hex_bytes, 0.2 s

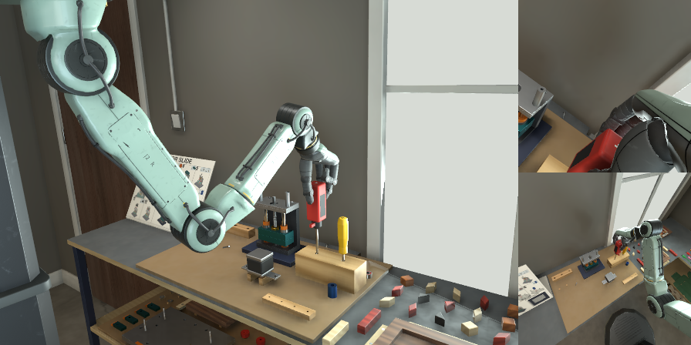R 139 381 1163, 0 100 0, 64 0 77, 36, tips 21 27 149, 30 82 150, 8 82 150, -14 52 67. Base. Camera 641, -1 26 97, 100 6 0

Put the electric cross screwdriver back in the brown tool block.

80A8038DE800800800D18800800800800800800800800800800800800800800800
